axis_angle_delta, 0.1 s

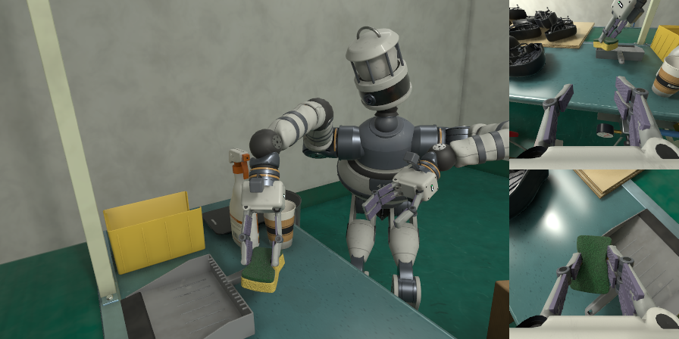R 708 -225 845, 57 8 -82, 13 -99 0, 43. L 497 1 853, 74 -56 -37, -60 -80 0, 70. Camera 1291 -8 1230, -89 -33 -31, -32 94 -8

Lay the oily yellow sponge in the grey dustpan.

right position: 0.9 -3.0 0.1; rotation: -0.02 -0.06 -1.00 7.5; gripper: 4.2
left position: 0.0 0.0 0.0
